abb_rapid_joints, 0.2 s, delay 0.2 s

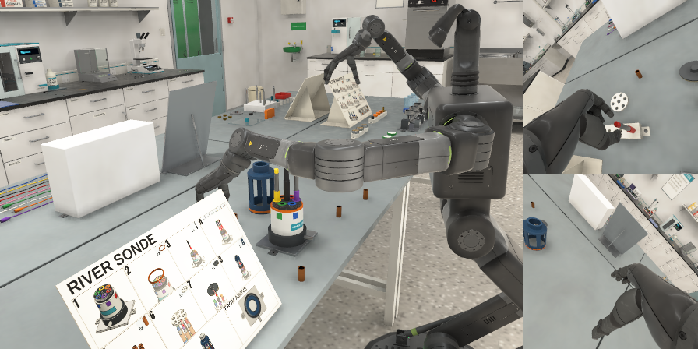R joints 110 82 -59 105 -90 101 -158, 382 -440 386, 0 0 -100, 100 0 0, 96, tips 15 -12 123, 21 106 124, 4 106 125, -13 107 122, -28 104 102. L joints 96 41 -95 80 62 -63 57, 644 256 133, 0 0 -100, -98 -18 0, 16, tips 15 -25 124, 15 -68 126, 6 -43 74, -10 -40 66, -22 -39 59. Torso joints 262. Base. Camera 199 1235 626, 28 -90 -34, -96 -28 -3
T_ROB_R: MoveAbsJ [109.7,82.4,-58.7,104.8,-89.8,100.7,-158.3], vmax, fine, tool0;
T_ROB_R: g_MoveTo 96.0;
T_ROB_R: Set_thumb [15.0,-12.0,123.1];
T_ROB_R: Set_index [21.1,105.7,124.2];
T_ROB_R: Set_middle [4.0,106.2,125.3];
T_ROB_R: Set_ring [-12.5,106.7,121.6];
T_ROB_R: Set_little [-28.1,104.4,102.2];
T_ROB_L: MoveAbsJ [95.9,41.4,-95.5,79.9,61.8,-63.2,56.9], vmax, fine, tool0;
T_ROB_L: g_MoveTo 15.5;
T_ROB_L: Set_thumb [15.5,-25.3,124.5];
T_ROB_L: Set_index [15.5,-68.4,125.6];
T_ROB_L: Set_middle [6.2,-43.3,74.0];
T_ROB_L: Set_ring [-9.6,-40.1,65.8];
T_ROB_L: Set_little [-21.6,-38.9,59.2];
Set_torso [262.0];
Set_base [0.0,0.0,0.0];

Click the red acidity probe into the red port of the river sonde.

T_ROB_L: MoveAbsJ [94.0,41.3,-95.7,79.6,60.3,-61.7,57.8], vmax, fine, tool0;
T_ROB_L: g_MoveTo 0.0;
T_ROB_L: Set_thumb [16.0,-34.9,122.2];
T_ROB_L: Set_index [16.5,-58.2,123.3];
T_ROB_L: Set_middle [6.2,-43.4,73.6];
T_ROB_L: Set_ring [-9.6,-40.1,64.8];
T_ROB_L: Set_little [-21.4,-38.8,59.1];
Set_base [0.0,-0.2,0.0];
